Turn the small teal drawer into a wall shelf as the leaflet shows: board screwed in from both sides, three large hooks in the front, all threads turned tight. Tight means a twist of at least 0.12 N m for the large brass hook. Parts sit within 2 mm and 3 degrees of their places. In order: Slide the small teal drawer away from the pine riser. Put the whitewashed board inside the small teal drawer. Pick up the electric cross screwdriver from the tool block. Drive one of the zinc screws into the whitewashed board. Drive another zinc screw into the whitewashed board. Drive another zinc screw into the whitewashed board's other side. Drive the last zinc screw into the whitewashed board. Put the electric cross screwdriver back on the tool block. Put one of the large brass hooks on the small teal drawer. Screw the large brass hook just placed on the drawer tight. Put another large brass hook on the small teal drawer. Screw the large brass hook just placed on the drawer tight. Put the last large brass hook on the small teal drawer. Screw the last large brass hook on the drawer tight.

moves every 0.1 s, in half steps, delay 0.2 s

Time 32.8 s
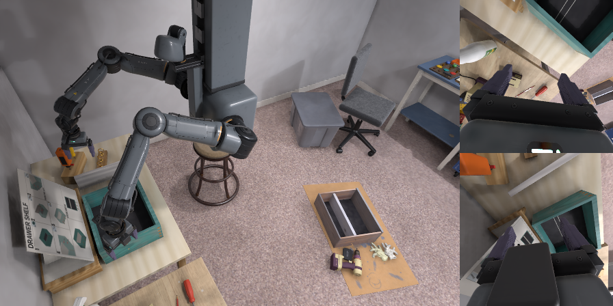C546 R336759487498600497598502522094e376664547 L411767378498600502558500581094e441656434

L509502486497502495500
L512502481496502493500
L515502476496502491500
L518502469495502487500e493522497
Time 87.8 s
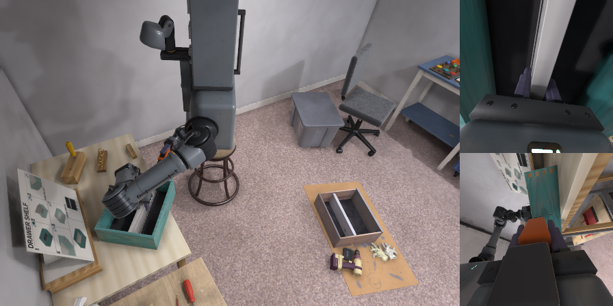C546 R418810537460499408498600499046e455738625 L407819455500600499401500514024e416710393

hold
hold
hold
hold
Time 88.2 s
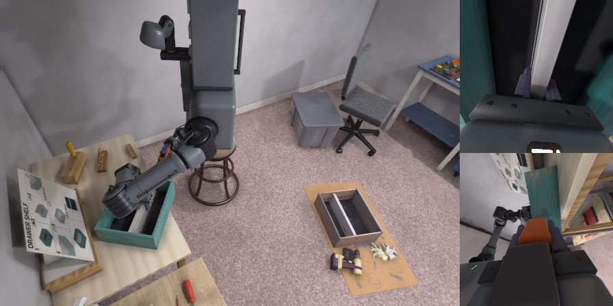C546 R418810537460499408499600499046e455738625 L407819455500600500401500514024e416710393

hold
hold
hold
hold
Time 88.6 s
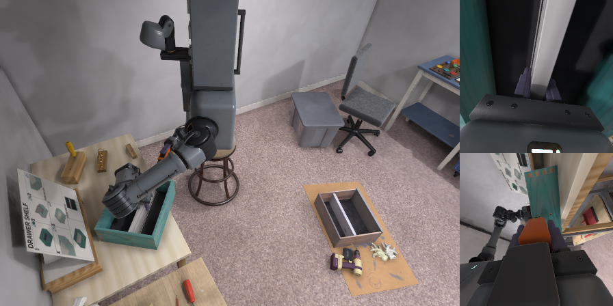C546 R418810537460499408499600499046e455738625 L407819455500600500401500514024e416710393

hold
hold
hold
hold
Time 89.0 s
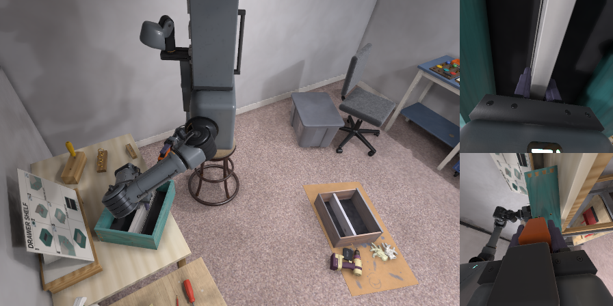C546 R418810537460499408499600499046e455738625 L407819455500600500401500514024e416710393

hold
hold
hold
hold
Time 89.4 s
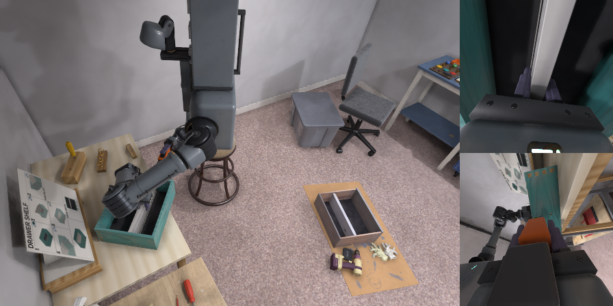C546 R418810537460499408499600499046e455738625 L407819455500600500401500514024e416710393

hold
hold
hold
hold
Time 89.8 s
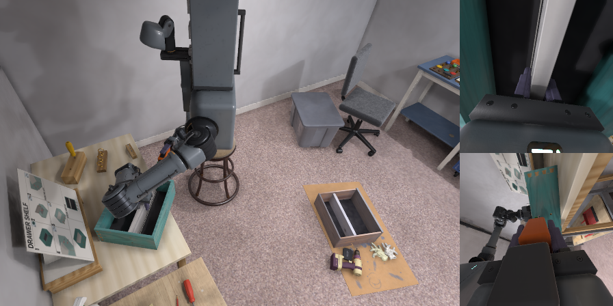C546 R418810537460499408499600499046e455738625 L407819455500600500401500514024e416710393

hold
hold
hold
hold
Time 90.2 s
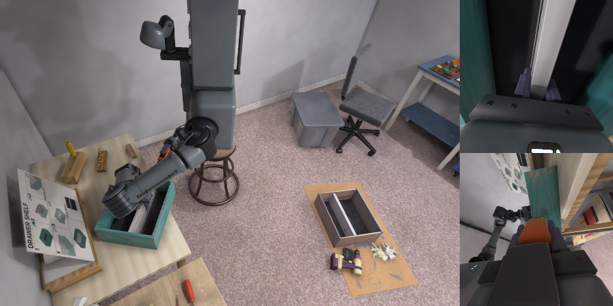C546 R418810537460499408499600499046e455738625 L407819455500600500401500514024e416710393

hold
hold
hold
hold
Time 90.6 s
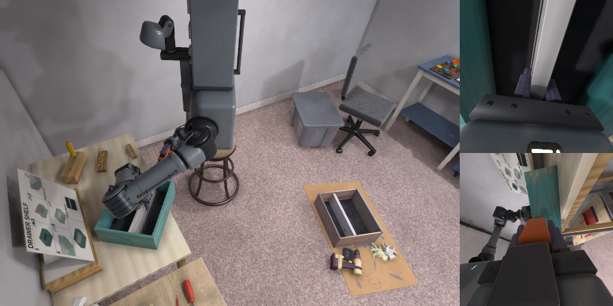C546 R418810537460499408499600499046e455738625 L407819455500600500401500514024e416710393

hold
hold
hold
hold
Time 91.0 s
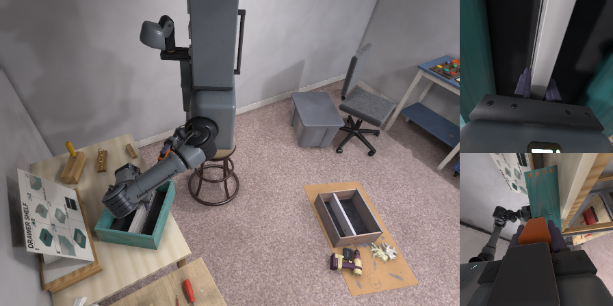C546 R418810537460499408499600499046e455738625 L407819455500600500401500514024e416710393

hold
hold
hold
hold
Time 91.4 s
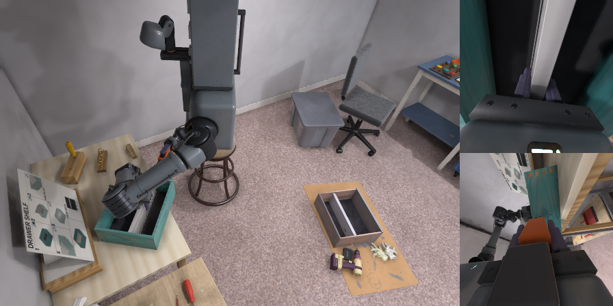C546 R418810537460499408499600499046e455738625 L407819455500600500401500514024e416710393

hold
hold
hold
hold
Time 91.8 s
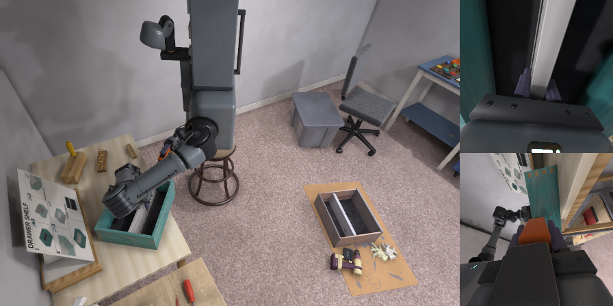C546 R418810537460499408499600499046e455738625 L407819455500600500401500514024e416710393

hold
hold
hold
hold
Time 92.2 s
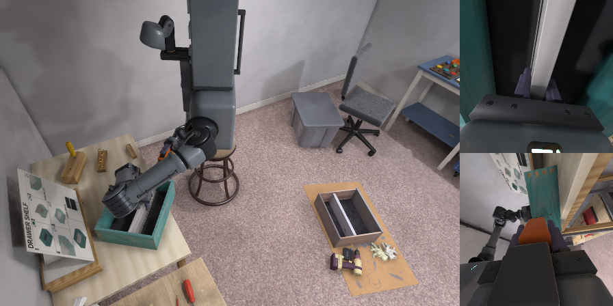C546 R418810537460499408499600499046e455738625 L407819455500600500401500514024e416710393

hold
hold
hold
R494498475 L504498518
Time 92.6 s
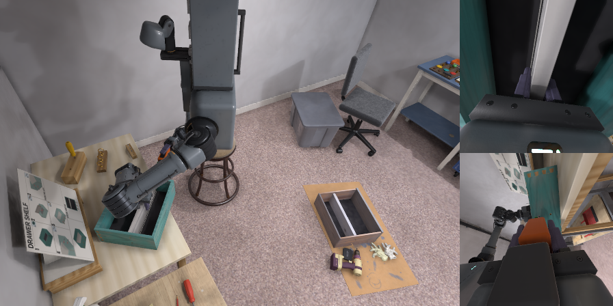C546 R417810537460499408499600499046e455738625 L407819455500600500401500514024e416710393

R495498477500500500500 L503498516
R496498480 L503498514
R495498485 L502500510500500500500
R495498489 L502500508
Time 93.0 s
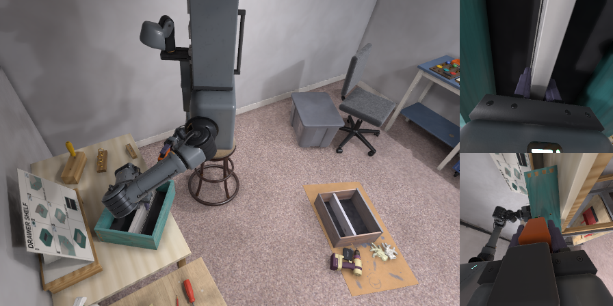C546 R418810537460499408498600499046e455738625 L407819455500600500401500514024e416710393

R496498493e491502496 L501500506
R495500497 L501500504
hold
R494502499
